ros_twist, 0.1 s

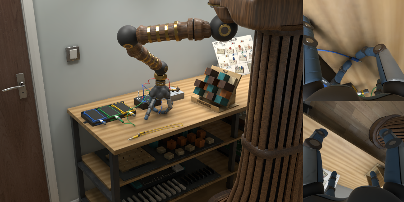R 411 -496 283, 0 0 -100, 0 100 0, 195, tips 0 -110 179, 109 0 179, 0 109 179, -109 0 179. L 514 372 1, -2 4 -100, -82 -57 -1, 25, tips 0 22 163, 144 0 160, 0 -22 163, -146 0 157. Base. Camera -1331 1165 938, 85 -34 -39, -38 -93 -1

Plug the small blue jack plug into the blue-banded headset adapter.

right_twist: {linear: {x: 0.000, y: 0.000, z: 0.000}, angular: {x: 0.00, y: 0.00, z: 0.00}}
right_gripper: {position: 0.195}
right_thumb: {thumb_x: 0.000, thumb_y: 0.000, thumb_z: 0.000}
right_index: {index_x: 0.000, index_y: 0.000, index_z: 0.000}
right_middle: {middle_x: 0.000, middle_y: 0.000, middle_z: 0.000}
right_ring: {ring_x: 0.000, ring_y: 0.000, ring_z: 0.000}
left_twist: {linear: {x: 0.000, y: 0.000, z: 0.000}, angular: {x: 0.00, y: 0.00, z: 0.00}}
left_gripper: {position: 0.025}
left_thumb: {thumb_x: 0.000, thumb_y: 0.000, thumb_z: 0.000}
left_index: {index_x: 0.013, index_y: 0.000, index_z: -0.013}
left_middle: {middle_x: 0.000, middle_y: 0.000, middle_z: 0.000}
left_ring: {ring_x: 0.000, ring_y: 0.000, ring_z: 0.000}
cmd_vel: {linear: {x: 0.000, y: 0.000}, angular: {z: 0.00}}
